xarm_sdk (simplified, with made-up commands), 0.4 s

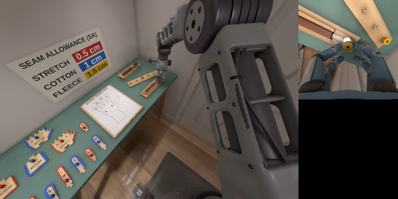R 775 508 56, 0 -1 -100, 88 47 -1, 27, tips 19 -21 146, 18 21 147, -18 21 146, -18 -20 146. Camera 276 234 573, 46 35 -82, 60 -80 0
arm.set_servo_cartesian([774.8, 508.0, 55.5, -179.7, 0.4, 118.3])
arm.set_gripper_position(179)
arm.move_thumb(18.7, -21.3, 146.5)
arm.move_index(18.4, 21.2, 146.7)
arm.move_middle(-18.4, 20.7, 146.4)
arm.move_ring(-18.4, -20.4, 146.2)

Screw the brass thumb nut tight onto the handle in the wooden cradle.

arm.set_servo_cartesian([776.9, 509.5, 55.5, -179.7, 0.4, 126.3])
arm.set_gripper_position(178)
arm.move_thumb(18.7, -22.1, 146.5)
arm.move_index(18.4, 21.1, 146.7)
arm.move_middle(-18.4, 21.1, 146.5)
arm.move_ring(-18.4, -20.7, 146.3)
